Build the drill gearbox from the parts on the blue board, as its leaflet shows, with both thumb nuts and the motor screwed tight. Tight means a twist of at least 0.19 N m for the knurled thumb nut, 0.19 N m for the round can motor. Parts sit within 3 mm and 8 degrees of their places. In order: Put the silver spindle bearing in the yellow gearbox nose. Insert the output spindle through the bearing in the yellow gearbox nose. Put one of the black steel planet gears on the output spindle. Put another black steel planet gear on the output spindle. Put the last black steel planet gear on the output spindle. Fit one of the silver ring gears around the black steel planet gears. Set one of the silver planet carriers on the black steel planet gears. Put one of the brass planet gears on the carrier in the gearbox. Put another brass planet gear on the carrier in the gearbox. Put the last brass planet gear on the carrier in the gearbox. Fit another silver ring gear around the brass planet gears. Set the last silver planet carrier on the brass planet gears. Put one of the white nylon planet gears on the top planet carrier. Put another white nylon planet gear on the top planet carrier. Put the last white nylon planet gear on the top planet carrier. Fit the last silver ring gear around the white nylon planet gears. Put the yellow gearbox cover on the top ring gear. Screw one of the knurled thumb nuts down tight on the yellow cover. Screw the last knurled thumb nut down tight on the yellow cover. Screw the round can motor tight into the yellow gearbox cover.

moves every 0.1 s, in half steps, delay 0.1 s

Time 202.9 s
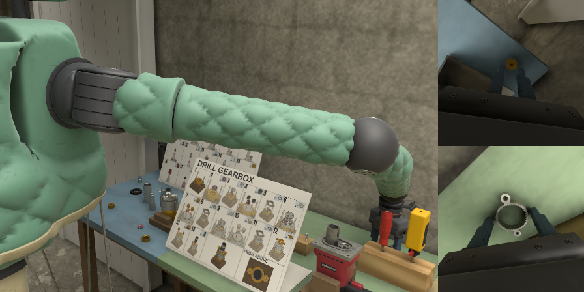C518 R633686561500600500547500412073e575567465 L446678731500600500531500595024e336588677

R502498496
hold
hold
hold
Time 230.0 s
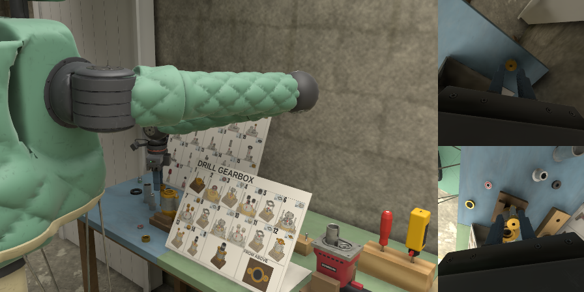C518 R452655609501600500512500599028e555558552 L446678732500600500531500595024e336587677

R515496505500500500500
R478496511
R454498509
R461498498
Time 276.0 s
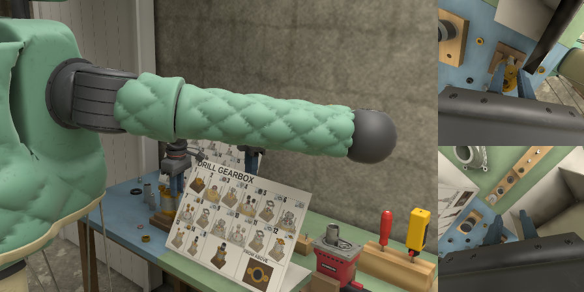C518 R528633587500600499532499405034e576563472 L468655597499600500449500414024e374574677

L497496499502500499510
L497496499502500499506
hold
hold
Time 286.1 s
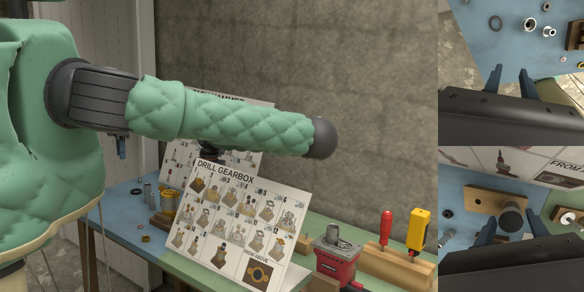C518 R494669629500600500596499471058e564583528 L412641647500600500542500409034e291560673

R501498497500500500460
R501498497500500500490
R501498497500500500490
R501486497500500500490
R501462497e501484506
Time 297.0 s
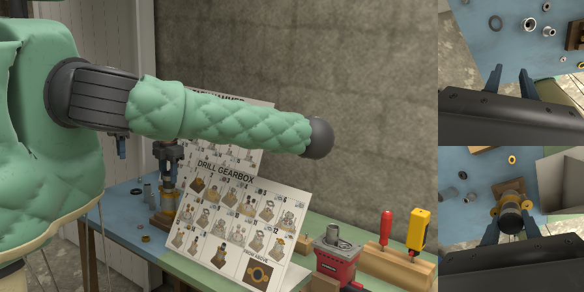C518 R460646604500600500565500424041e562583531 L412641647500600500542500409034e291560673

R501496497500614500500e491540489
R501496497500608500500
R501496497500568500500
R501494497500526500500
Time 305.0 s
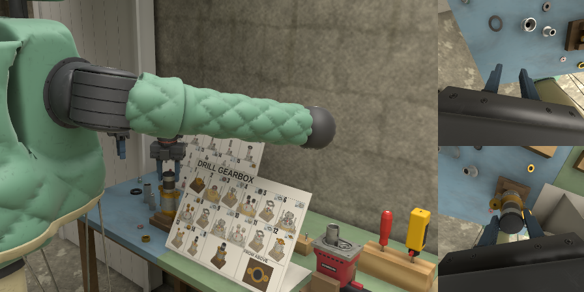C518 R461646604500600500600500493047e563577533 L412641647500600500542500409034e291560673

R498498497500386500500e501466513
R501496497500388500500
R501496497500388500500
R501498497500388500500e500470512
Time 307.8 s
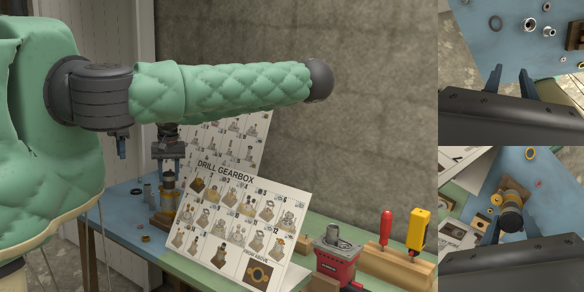C518 R461646604500600500400500499041e562548542 L412641647500600500542500409034e291560673

R500498496500612500500
R500498496500614500500e502534492
R498498497500614500500
R498498497500614500500
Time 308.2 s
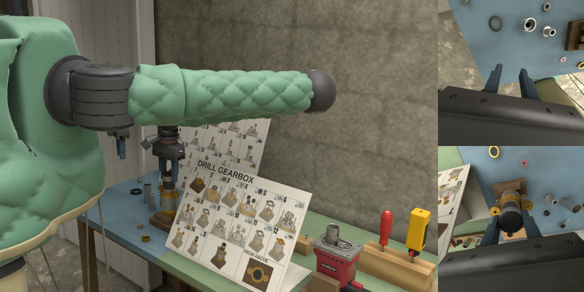C518 R461646604500600500429500570041e563555540 L412641647500600500542500409034e291560673

R498498497500614500500e500536493
R498498497500614500500
R498498497500614500500
R496498498500612500500
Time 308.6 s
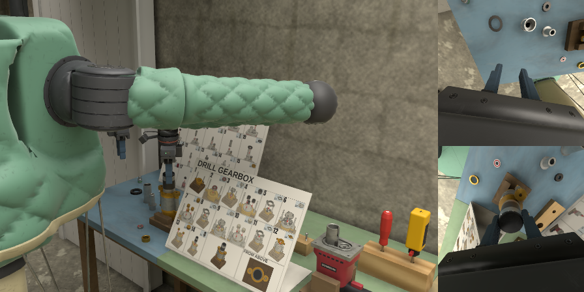C518 R461646604500600500503500600041e563561537 L412641647500600500542500409034e291560673

R496498498500612500500e499538491
R497498499500612500500
R497498499500614500500e498536492
R497498499501612502500
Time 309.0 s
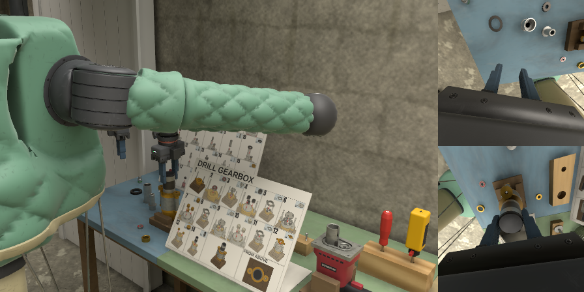C518 R461646603501600500574500568041e563569535 L412641647500600500542500409034e291559673

R498498501501612502500e497536490
R498498501500614500500
R498498501500612500500
R500498500502612499500e496542486
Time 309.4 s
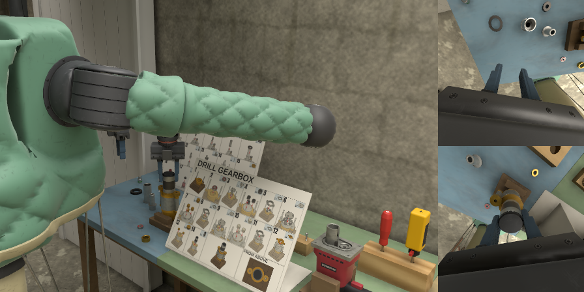C518 R461646603500600499600500494041e563576533 L412641647500600500542500409034e291560673

R500498500502614499500
R500496500502616499500e494536490
R500496500502614499500
R502496499502612499500
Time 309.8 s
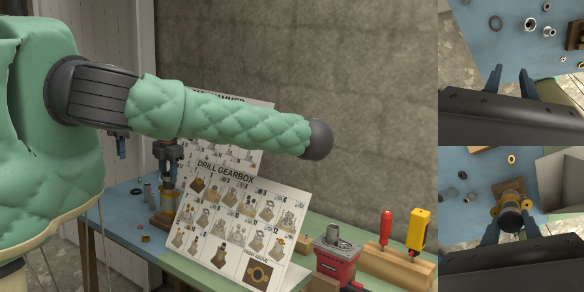C518 R460646603500600499564500423041e562584530 L412641647500600500542500409034e291560673

R502496499502610499500e491538489
R502496499500606500500
R502496499500568500500
hold
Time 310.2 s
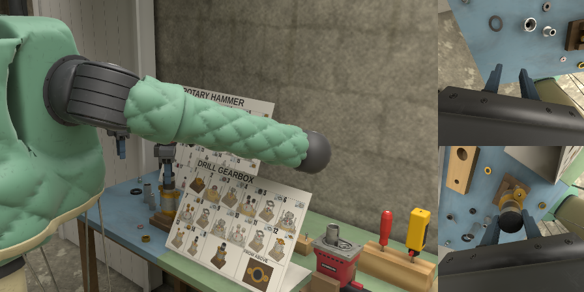C518 R460646604500600500494500400041e560592527 L412641647500600500542500409034e291560673

hold
hold
R503496498500500500510
R503496498500500500506
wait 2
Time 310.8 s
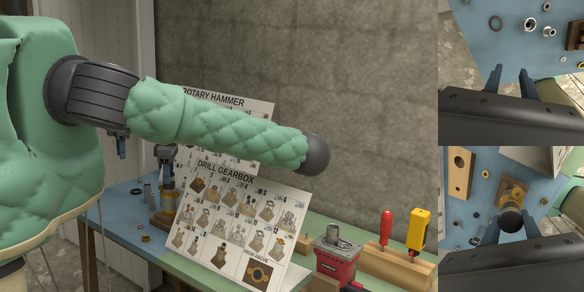C518 R460646604500600500489500401046e560594527 L412641647500600500542500409034e291560673

R500498496500478500500
R498498497500438500500e505474513
R498498497500408500500
R499496498500398500500
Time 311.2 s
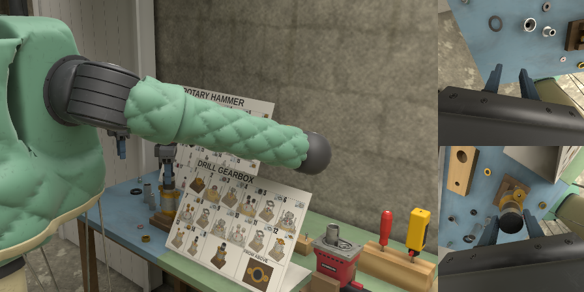C518 R461646604500600500508500400047e561591528 L412641647500600500542500409034e291560673

R501498497500396500500e507464512
R501498497500398500500
R501496497501398502500
R501496497501398502500e504466511
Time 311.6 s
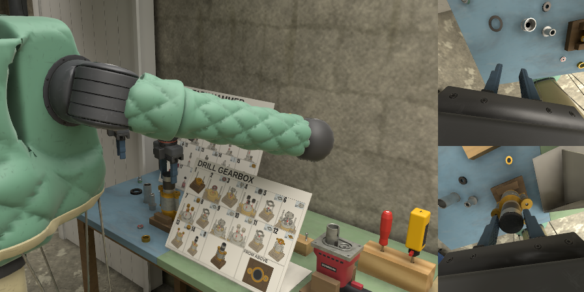C518 R461646604500600500572499431047e562584530 L412641647500600500542500409034e291559673

R501498497500422500500
R501496497500458500500
hold
R501498497
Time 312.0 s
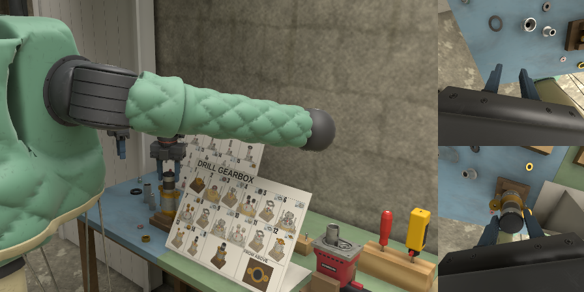C518 R460646604500600500598500479047e563578532 L412641647500600500542500409034e291560673

hold
hold
R501496497500540500460
R501496497500578500460
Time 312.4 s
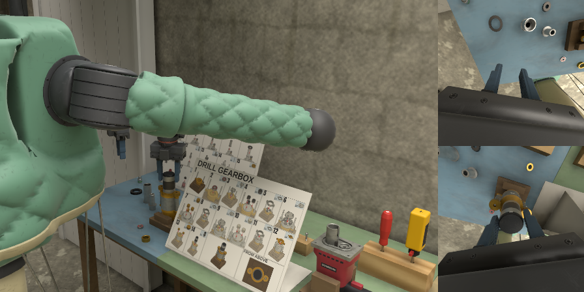C518 R461646604500600500598500479047e563578532 L412641647500600500542500409034e291560673

R501498497500598500460e493534492
R501498497500598500460
R499498498500598500500
R499498498500592500500e493532492
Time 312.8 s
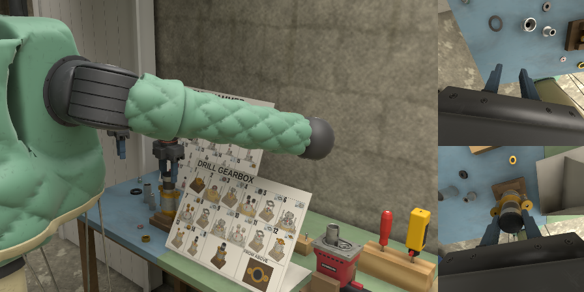C518 R461646604500600500567500426041e562585529 L412641647500600500542500409034e291560673

R499498498500560500500
hold
hold
hold
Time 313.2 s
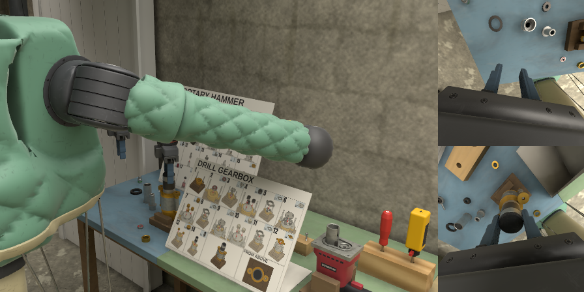C518 R461646604500600500529500404041e561589528 L412641647500600500542500409034e291560673

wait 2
R499498498500544500500
R499498498500582500500
R499498498500566500500
hold
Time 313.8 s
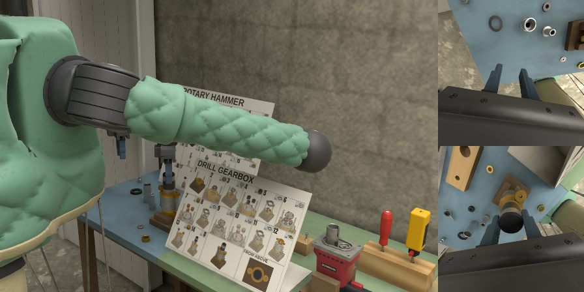C518 R461646604500600500501500400041e560592527 L412641647500600500542500409034e291560673

hold
R499498498
R499498498500500500510
R499498498500500500506e500494504
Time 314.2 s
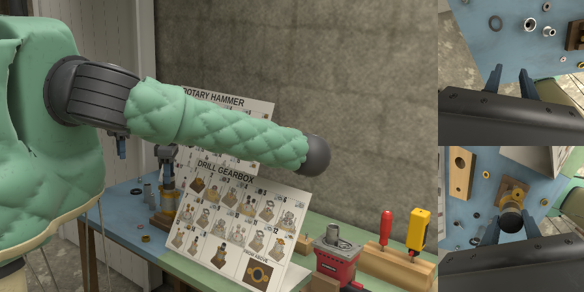C518 R461646604500600500489500401041e560594527 L412641647500600500542500409034e291560673

hold
hold
R500498496500492500500
R501498495500458500500
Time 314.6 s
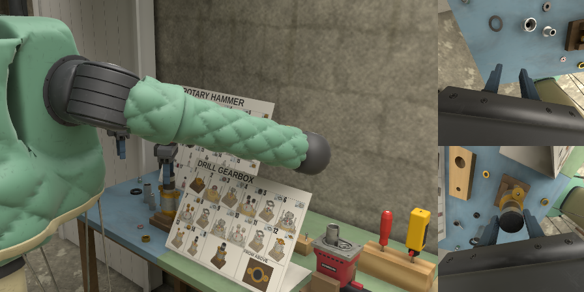C518 R460646604500600500489500401047e560593527 L412641647500600500542500409034e291560673

R501498497500422500500
R501496497500402500500e507464515
R499496498500396500500
R501496497500398500500
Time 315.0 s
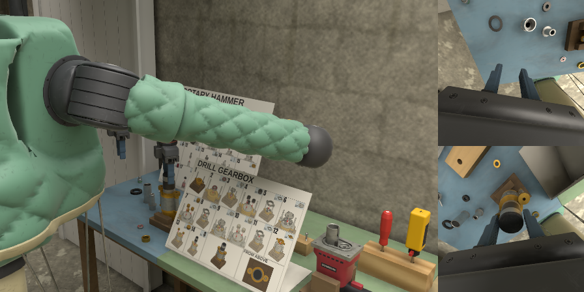C518 R461646604500600500543500410047e561589529 L412641647500600500542500409034e291560673

R501498497500398500500e505466513
R501498497500398500500
R501496497500406500500
R501496497500438500500e502478508
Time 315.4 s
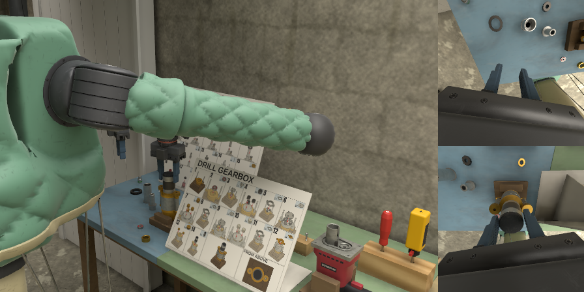C518 R460646604500600500592500461047e562581531 L412641647500600500542500409034e291560673

R501498497500474500500
hold
hold
R501496497500540500460
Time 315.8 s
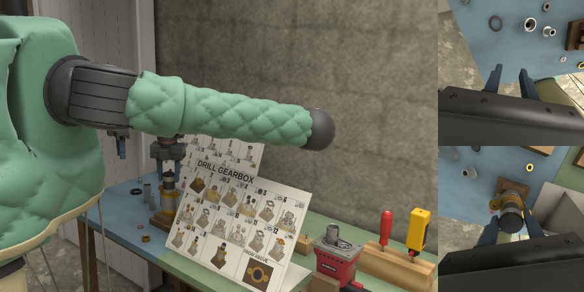C518 R461646604501600500598499480047e563578532 L412641647500600500542500409034e291560673

R501496497500580500460
R500498496501598502460e494534490
R498498497501598502460
R499498498500600500500
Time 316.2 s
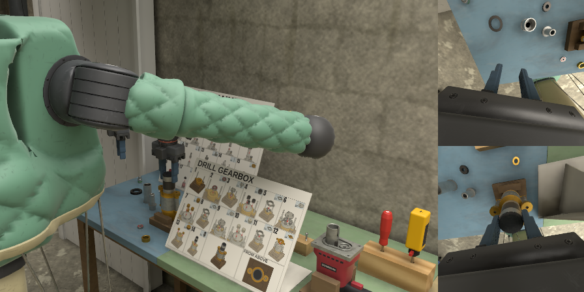C518 R461646604500600500574500433041e562583530 L412641647500600500542500409034e291560673

R499498498500594500500e492538491
R499498498500562500500
R499500498500526500500
hold
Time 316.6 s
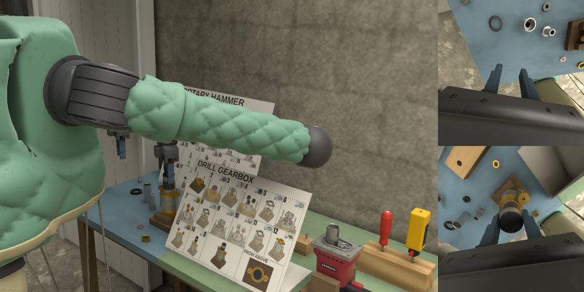C518 R461646604500600500531500405042e561589529 L412641647500600500542500409034e291560673

hold
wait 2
R501498497500502500510
R501498497500502500508
hold
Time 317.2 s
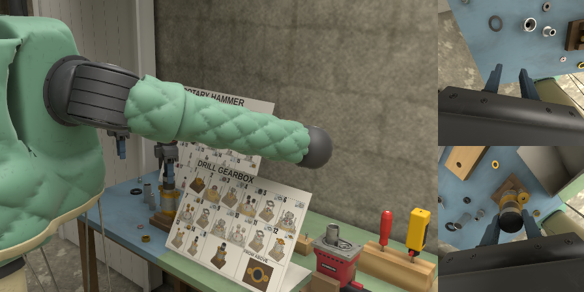C518 R461646604500600500530500405041e561589528 L412641647500600500542500409034e291560673

hold
R501488497
R501468497
R499440498e505470513
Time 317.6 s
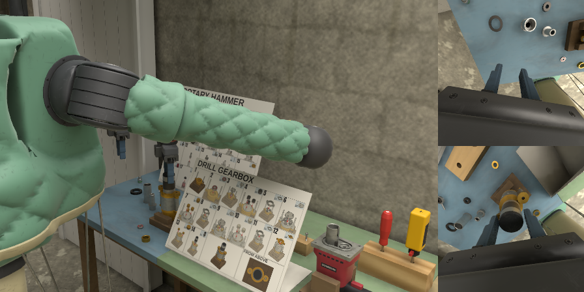C518 R461644604500600499529499404049e561589528 L412641647500600500542500409034e291560673

R499414498e508456516
R499408498e508452516
R501420497
R500444496
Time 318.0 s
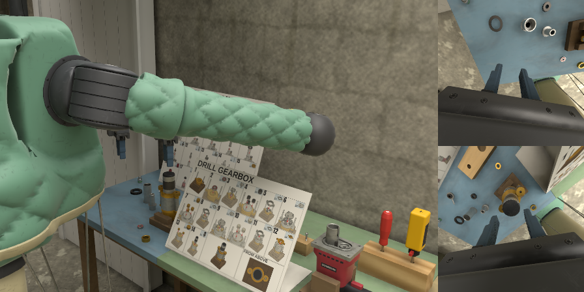C518 R460628604500600500529500404049e563581531 L412641647500600500542500409034e291560673

R501472497
hold
hold
hold
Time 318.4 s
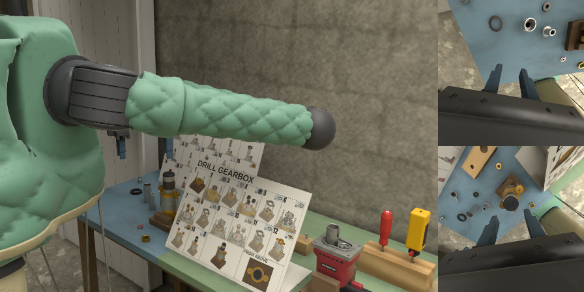C518 R460623604500600499529500404049e563577532 L412641647500600500542500409034e291560673

hold
hold
hold
hold
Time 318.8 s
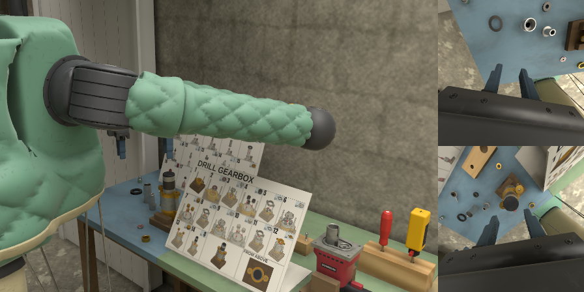C518 R460623604500600499529499404049e563577532 L412641647500600500542500409034e291560673

hold
hold
hold
hold
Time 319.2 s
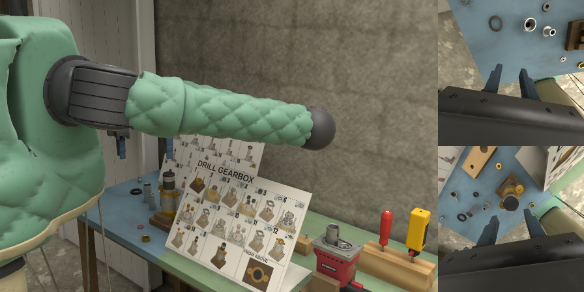C518 R460623604500600499529499404049e563577532 L412641647500600500542500409034e291560673

done
